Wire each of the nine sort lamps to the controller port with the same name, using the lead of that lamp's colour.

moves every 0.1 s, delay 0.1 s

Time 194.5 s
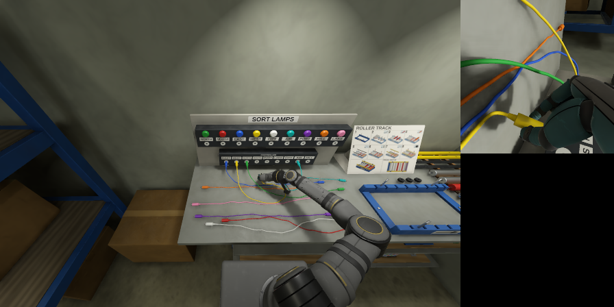C541 R549672399500570571400500500003t512530605i513554605m506538554e598613297 E500542

R500516513
R500512510t503507498
R500507506500500500500
hold
hold
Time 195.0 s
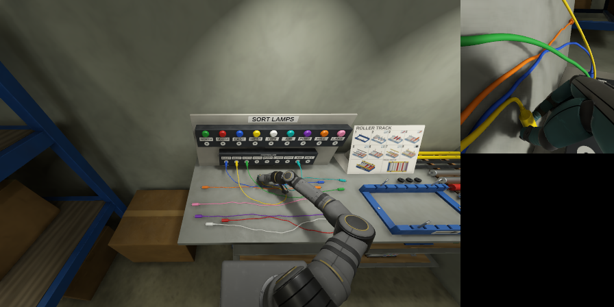C541 R549678404500571571400500500003t513530605i513553605m506538554e595619301 E500542

hold
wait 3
R499500500
hold
hold
Rt501510496i501491497
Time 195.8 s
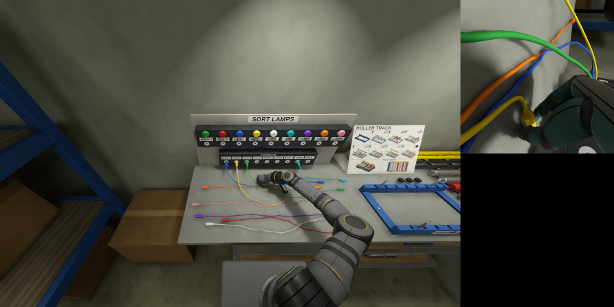C541 R549679404500571571400500499003t514530605i513553605m506538554e594619301 E500542

Rt502518493i503483494
Rt503526488i505475489
R500498500m500500499
R500489500
R499477500t504526488
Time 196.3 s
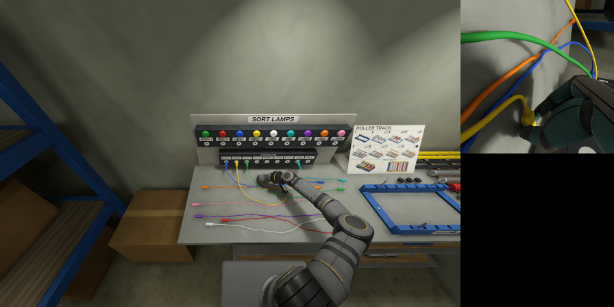C541 R549678404499571571400500499001t514531604i513552605m506538554e594619301 E500542

R498462499m499500499e505478495
R495451498
R491442496
R487437495
R484434494
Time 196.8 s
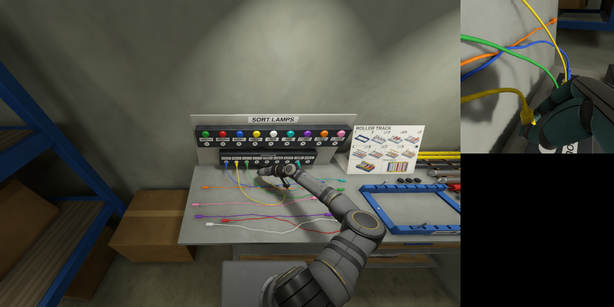C541 R547662403500570571400500499001t515531604i513552605m505538553e596610300 E500542

R481432493t501525488
R480432492
R480433493
R482440498
R485450504
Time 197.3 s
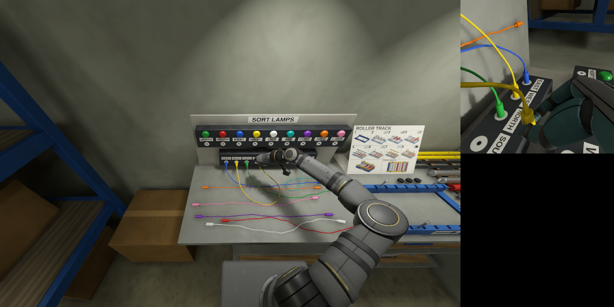C541 R539633401500570571400500500001t515531604i513552605m505538553e594589297 E500542

R488466514
R492480522
R495493525
R498500524
R499502516
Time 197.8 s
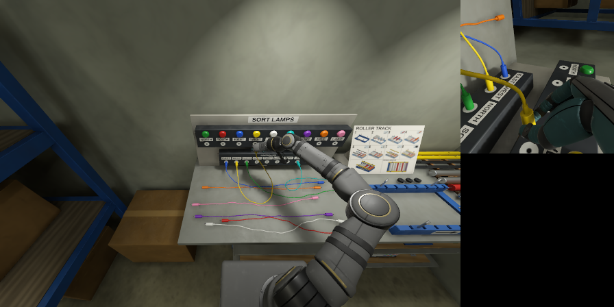C541 R536625407499571571400500499001t515531604i513552605m505538553e589587302 E500542

hold
R500500503
hold
Rt500525487i505475488
hold
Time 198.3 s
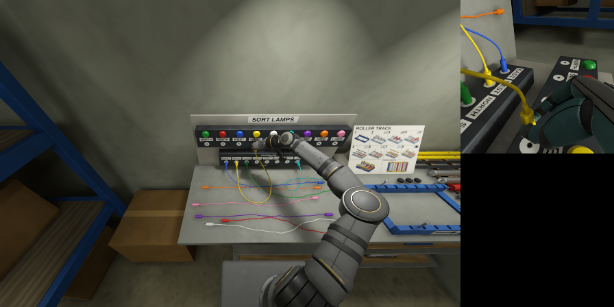C541 R536625410500571571400500499001t515532604i513552605m505538553e587589305 E500542

R501499504496499500500
R503498509488497500500
R504498512485496500500
R503499511
R501499508
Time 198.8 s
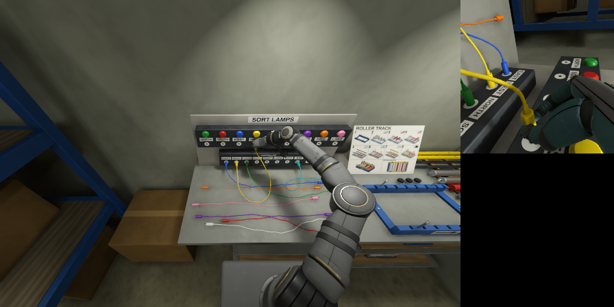C541 R537625412498578563400500496001t514532604i513552605m505538553e583590309 E500542

R501499506498500500500
R501499506
R501499505
R501500505
hold
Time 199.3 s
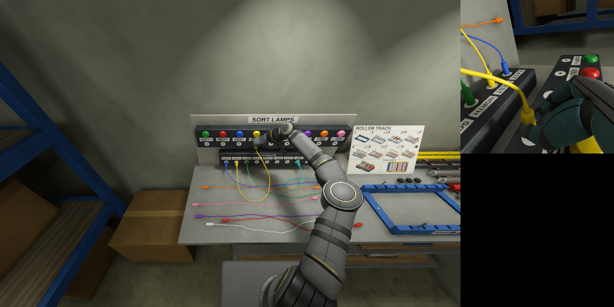C541 R537625415497580560400499496001t515532604i513553605m505538553e579591314 E500542

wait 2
Rt500524488
hold
Rt500528486i506471485
Rt501531483i507468482
R501500504501501500500t501531482
R501501506
R502501508
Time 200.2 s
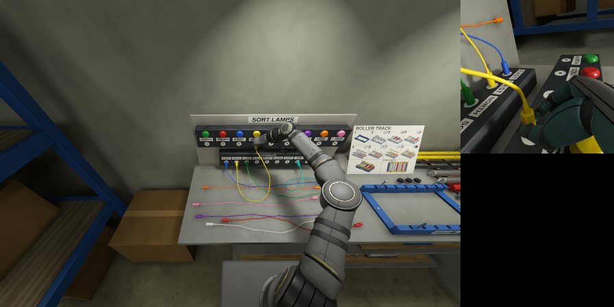C541 R537625415497580560400499496001t515532604i513552605m505538553e578591314 E500542

R503501509
R504501510
hold
R503502509
Rt502531482
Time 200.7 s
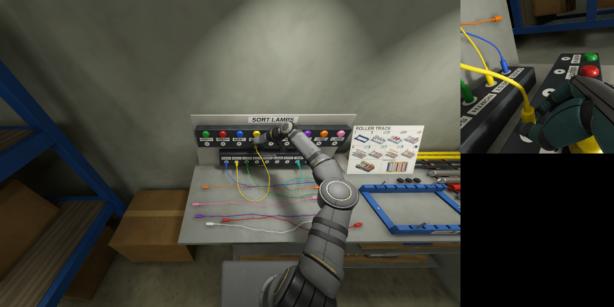C541 R537624417497580560400499496000t516533603i513553605m505538553e577592316 E500542

hold
hold
hold
hold
R504502505t499516493i503482493
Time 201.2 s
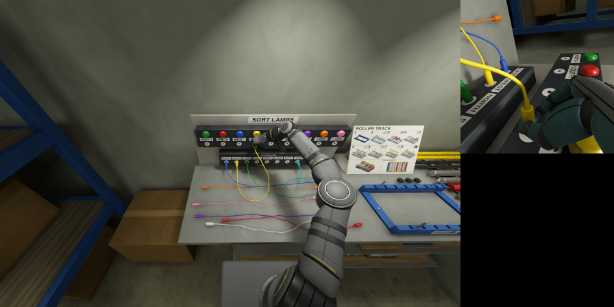C541 R537625417497580560400499495000t519533603i513553605m505538553e577592316 E500542

R503502504t499500500i500499500
R502502502501501500500t500499500i500501500
R501501501t499498500
R500500499t499498500i500500499
Rt499497500i500501500
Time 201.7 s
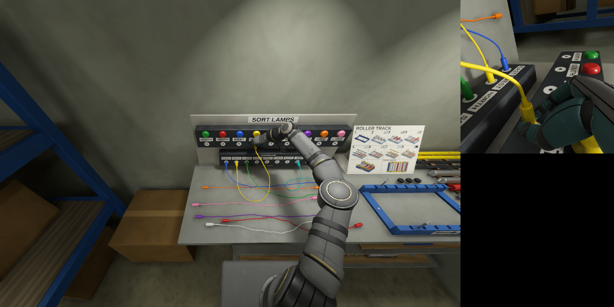C541 R537625417497579561400499496003t519531603i513556606m505538553e577592315 E500542

Rt497491501i500504500m500499503
Rt496491501m500499506
Rt496494501i500501500m500499506
Rt497497500i500498500m500500505
R500500497501500500500t498499500m500500504
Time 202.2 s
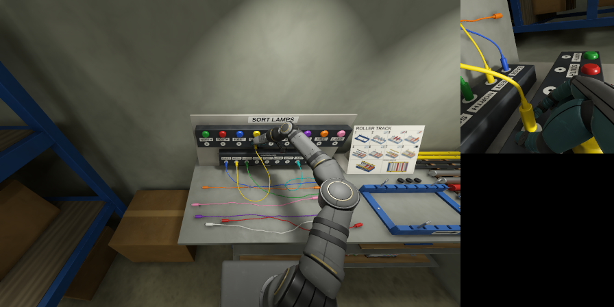C541 R537625416497579561400499496013t515522605i513559605m505536559e578592314 E500542

R499501492503501500500m500500502
R499502487506501500500m500500502
R498502484508501500500
R497502482508501500500e523498477
R497502482508501500500e520497478
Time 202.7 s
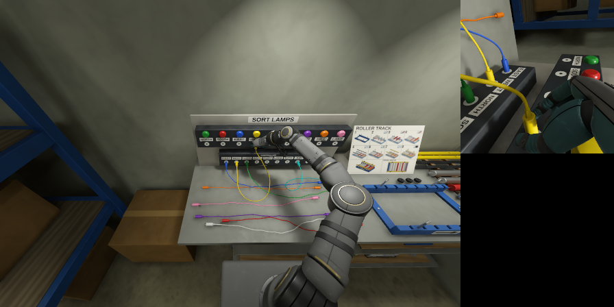C541 R537626413498575566400500498013t513522604i513558605m505536562e582590310 E500542

R498502485506501500500
R499501490504501500500
hold
hold
hold
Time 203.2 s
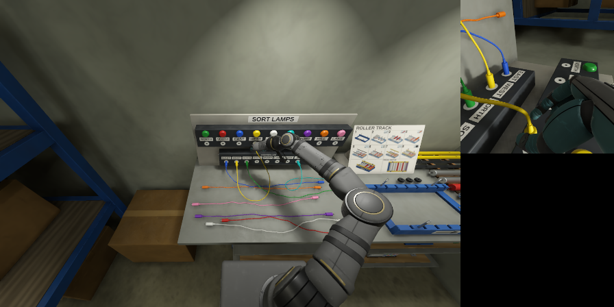C541 R536625408499571571400500499013t513522604i513558605m505536562e588588304 E500542

hold
R499499500t500503500i500497500
Rt499505500i500494500
hold
R499500500t499504500i500494500
Rt500504500i500494500
Rt500504500
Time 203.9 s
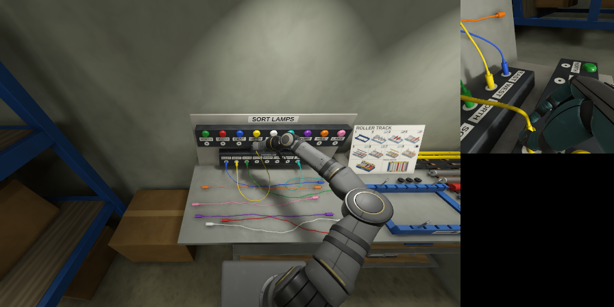C541 R536625408499571571400500499004t512527605i513551606m505536562e588588304 E500542

R500500501t500501499i500497499
Rt500506499i501493498m500500499
R500500503t500501500i500498500m500501500
R501500504t501505499i501495499m500500499
R501500506t501510497i502490496m500500497
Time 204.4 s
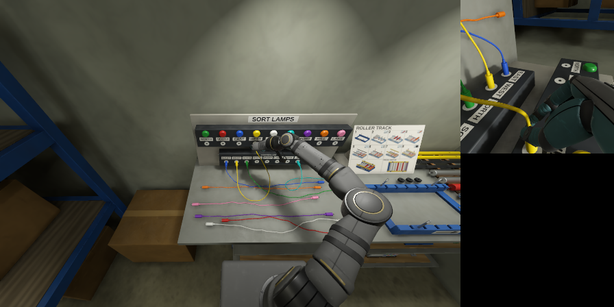C541 R536625409499571571400500499000t513530604i514546605m505536562e588588304 E500542

R501500508i502489496
Rt500508497i501492497m500500497
Rt499508498m500500497
Rt499507498i501493498
R502500505m500500497
